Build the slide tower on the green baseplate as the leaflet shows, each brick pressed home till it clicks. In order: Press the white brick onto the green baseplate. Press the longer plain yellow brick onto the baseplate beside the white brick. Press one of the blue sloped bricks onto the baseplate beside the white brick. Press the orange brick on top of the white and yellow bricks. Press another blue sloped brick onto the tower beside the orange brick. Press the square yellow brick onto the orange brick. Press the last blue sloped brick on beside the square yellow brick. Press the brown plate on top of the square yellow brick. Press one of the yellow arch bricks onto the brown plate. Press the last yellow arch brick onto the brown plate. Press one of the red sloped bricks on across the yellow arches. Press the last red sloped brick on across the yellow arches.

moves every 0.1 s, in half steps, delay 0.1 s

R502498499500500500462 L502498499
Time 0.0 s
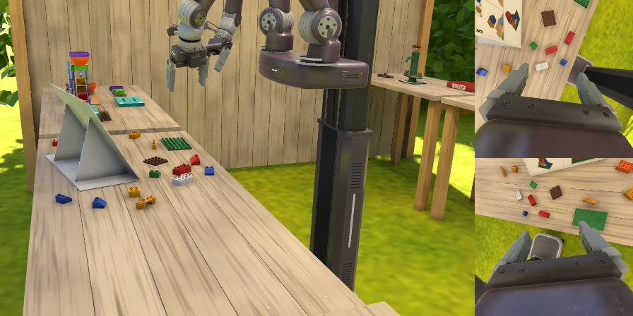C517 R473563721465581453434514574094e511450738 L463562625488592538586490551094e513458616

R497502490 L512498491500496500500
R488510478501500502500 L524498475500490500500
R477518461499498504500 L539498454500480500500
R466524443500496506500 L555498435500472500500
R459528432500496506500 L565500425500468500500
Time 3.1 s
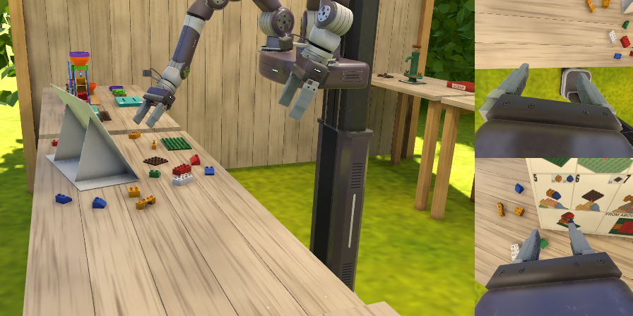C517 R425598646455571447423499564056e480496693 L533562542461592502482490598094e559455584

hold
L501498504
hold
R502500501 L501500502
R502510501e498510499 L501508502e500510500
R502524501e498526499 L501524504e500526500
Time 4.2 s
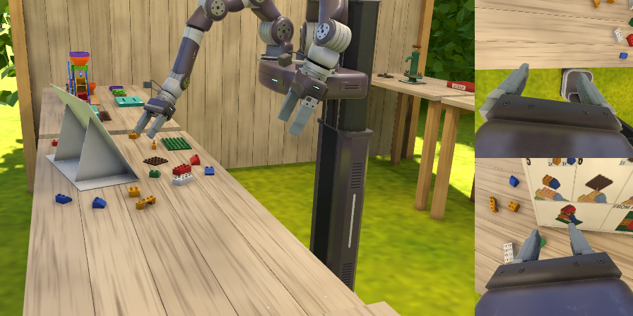C517 R425609647455571447423499564056e479506693 L533573542461592502482490598094e558465583

R501536504e500538500 L501534504e501540502
R501526502e502530501 L501526504e500534508
hold
hold
hold
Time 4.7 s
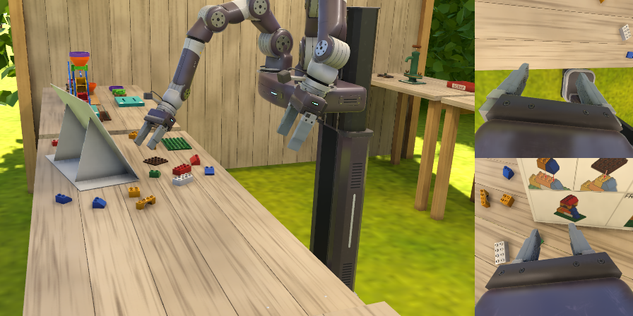C517 R425617647455571447423499564056e479514693 L533581543461592502482490598094e559474584

hold
hold
B499501500
B493507502
B482517506
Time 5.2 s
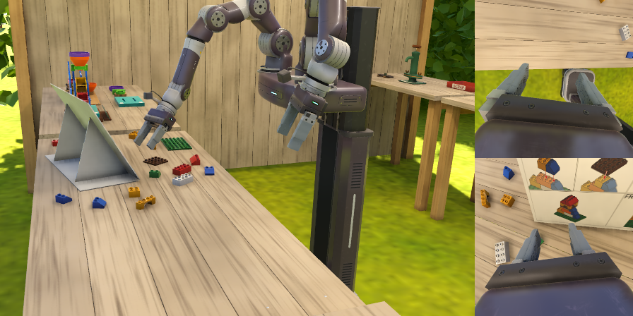C517 R425617647455571447423500564056e479514693 L533581542461592502482490598094e559474584

B471528510
B463535512
B459539513
B460538513
B465534512
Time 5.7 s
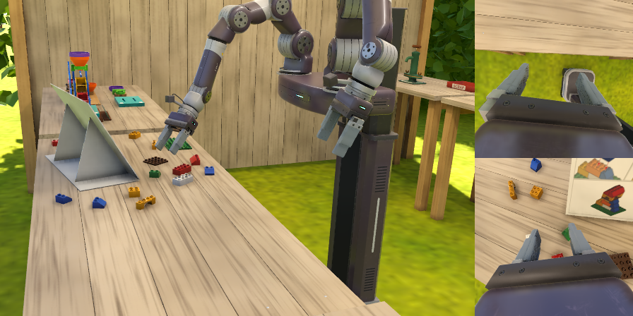C517 R448616630457571445421499561056e498514681 L561581530461592501478490597094e581474574

B474525509
B485514505
hold
hold
hold
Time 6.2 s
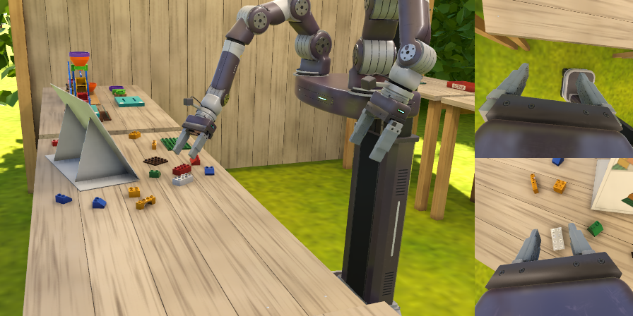C517 R461616622458571444420499559056e512514672 L576581525461592500476490597094e598474567

hold
R506496498500500500500
hold
hold
hold
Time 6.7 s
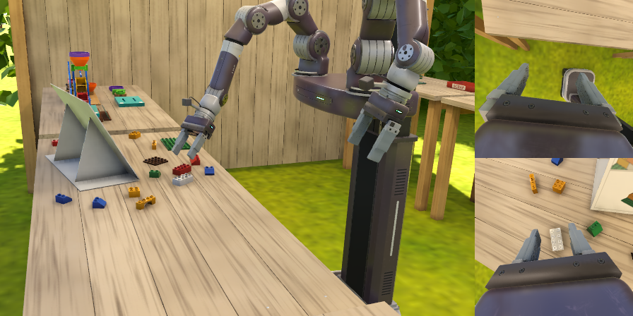C517 R460617622458572444420500559056e511514672 L575581524461592500476490597094e598474567

hold
hold
hold
hold
hold
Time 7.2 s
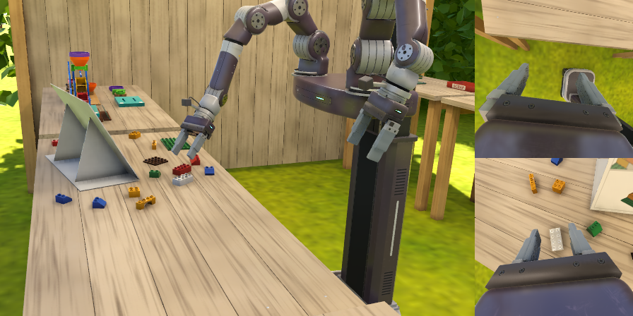C517 R460617622458572444420500559056e511514672 L575581524461592500476490597094e597474567

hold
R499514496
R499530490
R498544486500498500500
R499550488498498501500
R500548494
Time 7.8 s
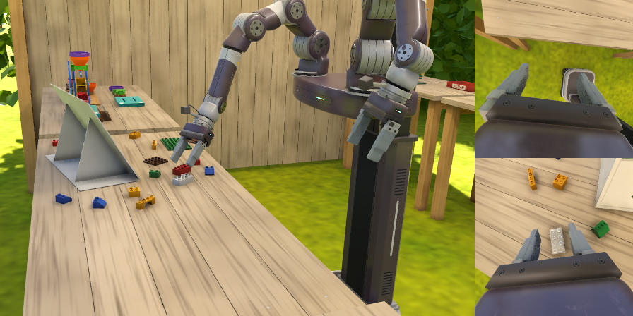C517 R460624619459572444419500559056e510520670 L575581524461592500476490597094e597474567

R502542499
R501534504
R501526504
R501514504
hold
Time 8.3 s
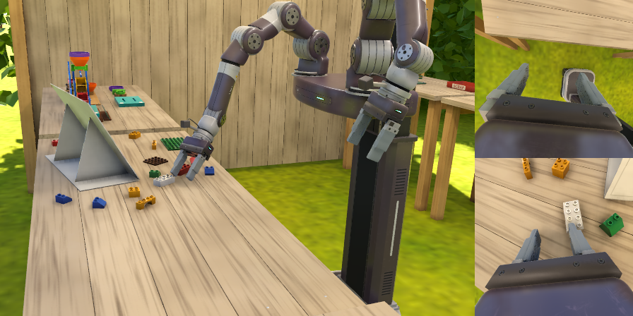C517 R460633619459571443419500559056e509530669 L575581524461592500476490597094e598474567

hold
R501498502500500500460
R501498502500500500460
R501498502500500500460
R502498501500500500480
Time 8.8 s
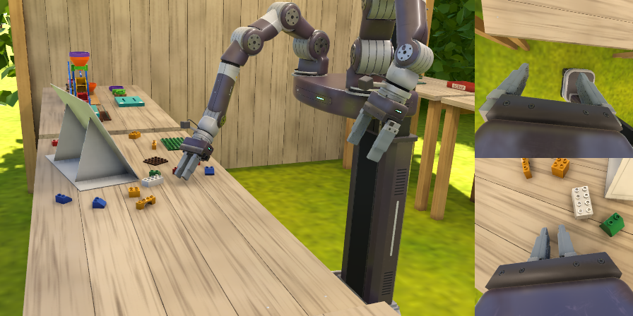C517 R460634619459571443419500559011e509531669 L575581524461592500476490597094e597474567

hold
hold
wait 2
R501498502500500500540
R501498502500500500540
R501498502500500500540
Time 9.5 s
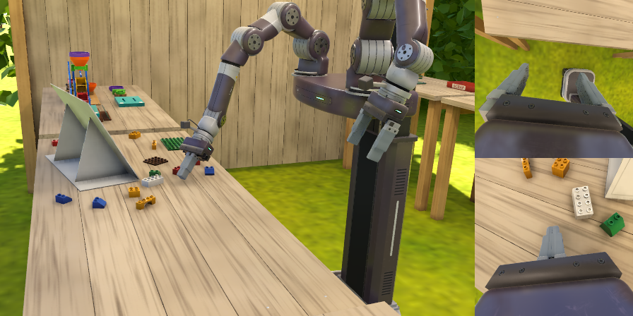C517 R460634619459571443419500559000e509531669 L575581524461592500476490597094e597474567

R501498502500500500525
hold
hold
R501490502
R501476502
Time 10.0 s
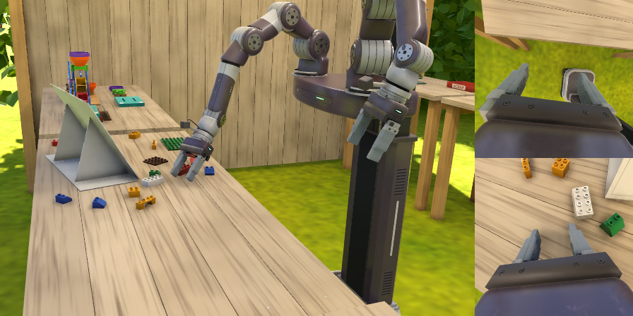C517 R460634619459572443419500559055e509531669 L575581524461592500476490597094e597474567

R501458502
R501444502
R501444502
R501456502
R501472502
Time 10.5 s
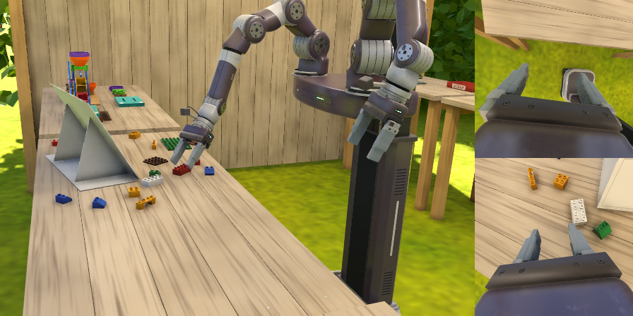C517 R460622619459571443419500559055e510521669 L575581524461592500476490597094e597474567

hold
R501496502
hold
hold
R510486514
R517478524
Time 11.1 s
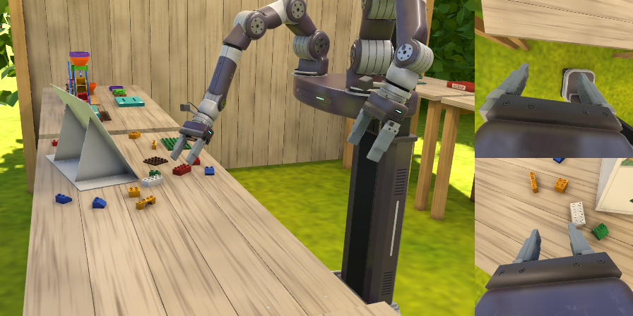C517 R460620619459572443419500559055e511518670 L575581524461592500476490597094e597474567

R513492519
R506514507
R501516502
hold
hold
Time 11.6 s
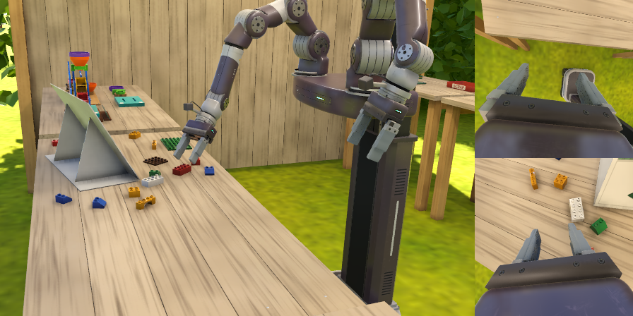C517 R462620622459572443419500559055e511517671 L575581524461592500476490597094e597474567

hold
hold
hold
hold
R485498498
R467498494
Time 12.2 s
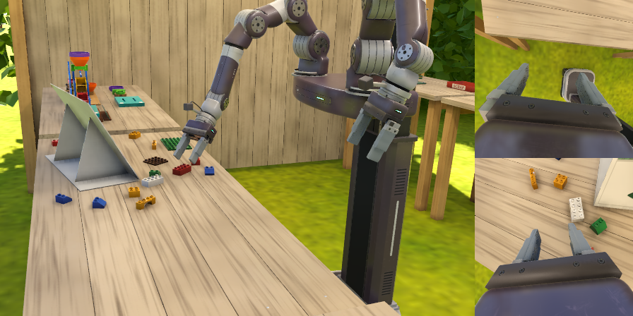C517 R462620622459571443419500559055e511517671 L575581524461592500476490597094e597474567

R446498492500504500500
R431498490500506500500
R425498489499506502500
R429498490499504502500
R446498492500504500500
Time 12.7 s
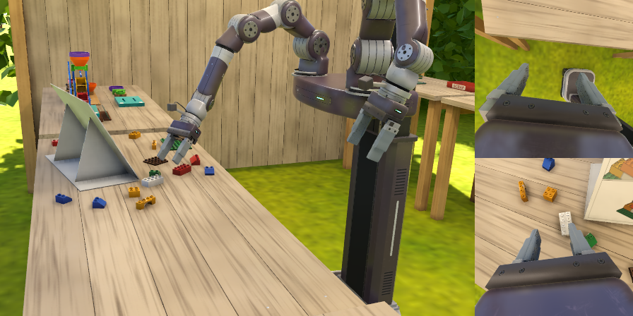C517 R449620619458572444420500561055e505522671 L575581524461592500476490597094e597474567

R462496496
R481496499
R494496502
hold
hold
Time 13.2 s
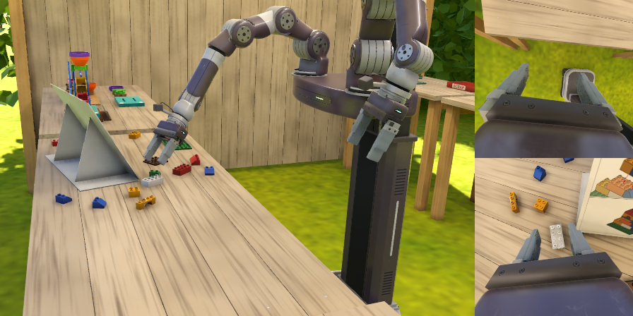C517 R439620617457572445422500562055e501525670 L575581524461592500476490597094e598474567

hold
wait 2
R494516491
R487534483
R490548484
R494550491
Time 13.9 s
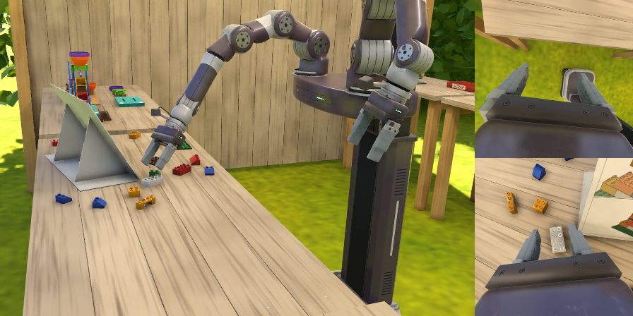C517 R437624615457572445422500562055e500529669 L575581525461592500476490597094e598474567

R499544498
R500534500
R501518502
R501506502
R501498502
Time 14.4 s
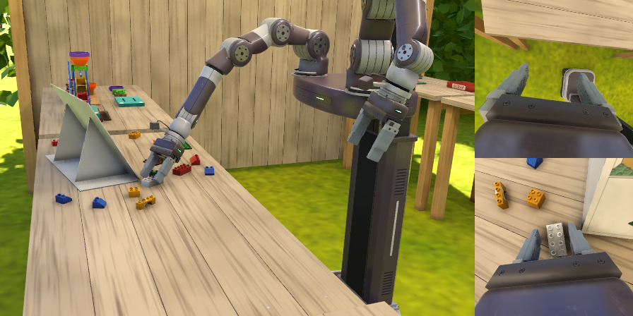C517 R436634613457571445422500562055e500540668 L575581524461592500476490597094e598474567

hold
hold
R501498502501500502460
R501498502501500502460
R502498501500500500460
R502496501498500501490
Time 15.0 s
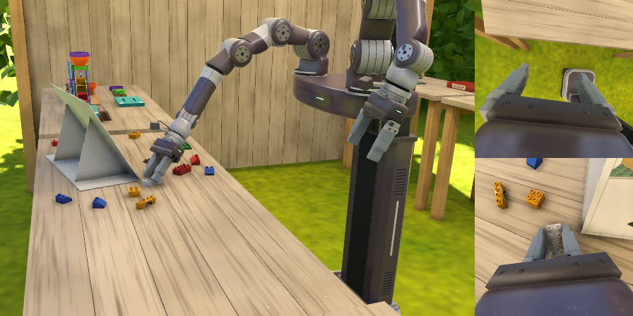C517 R436634613456571445422499562030e500540668 L575581524461592500476490597094e598474567

R503498503498500501490
R501498504500500500490
hold
hold
hold
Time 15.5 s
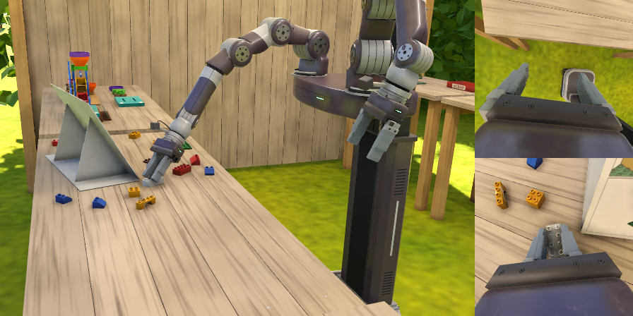C517 R436634613456571445422500562030e500540668 L575581524461592500476490597094e598474567

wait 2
R501474502
R504452501500498500500
R515434496500488500500
R531432492500478500500
R535452491499474498500
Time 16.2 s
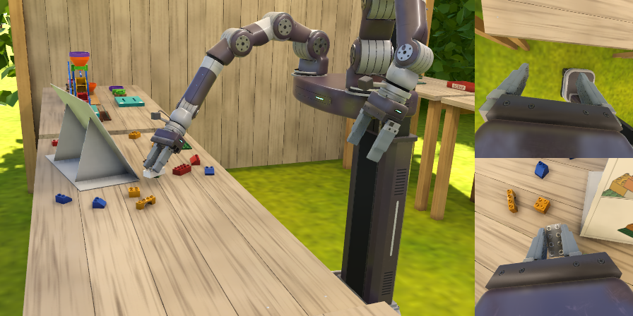C517 R438624613459571443419499558030e500532668 L575581524461592500476490597094e598474567

R531480492499476498500
R518494497
R506498500500494500500
hold
hold
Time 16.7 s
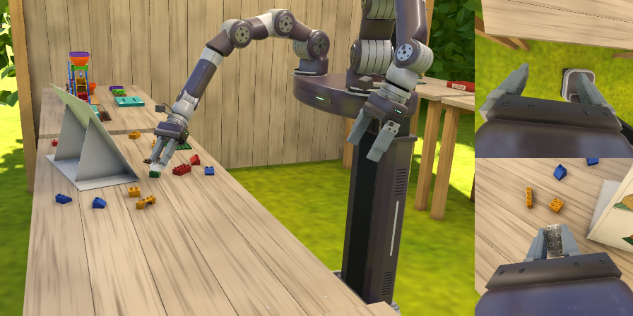C517 R443620611467571438411500546030e500525669 L575581524461592500476490597094e597474567

hold
B499496501
B498490503
B497483504
R502496508 B495476506
B493468508
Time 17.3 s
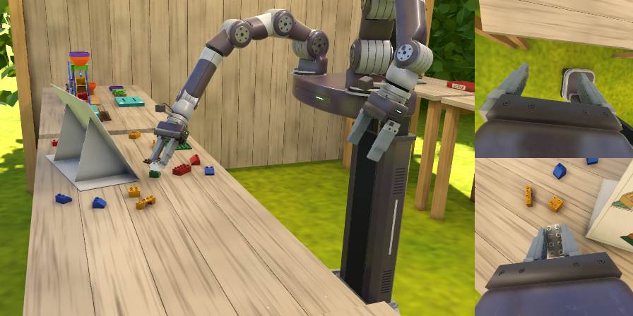C517 R443620613468572438411499546030e499525672 L575581528461592500476490596094e598474571

B492461509
B491456510
B490450512
B489445514
R501498502 B489440515
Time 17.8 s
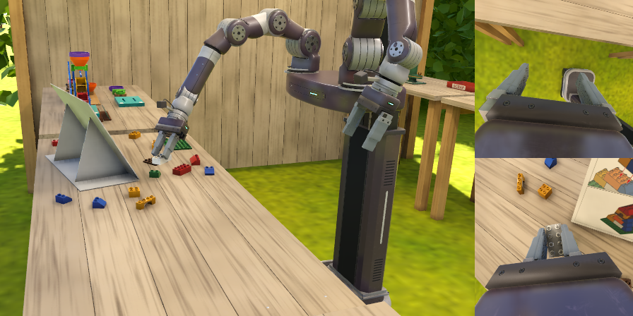C517 R442620628469571437410500543030e496525690 L577581546461592499473490596094e598474592

B488437515
B487433516
B486430517
B486428518
B486427518
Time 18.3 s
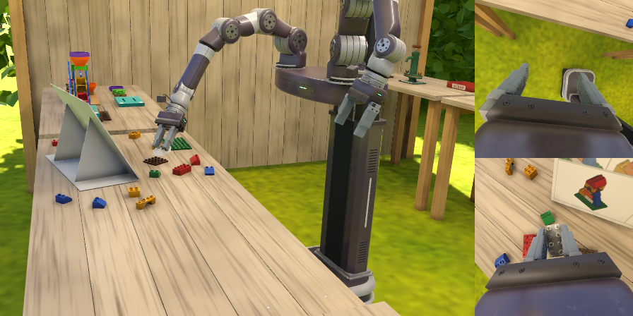C517 R439620652473571435408500538030e489525718 L578581578461592496467490594094e596474627

B486427518
B486427518
B486428517
B486430517
B487432516
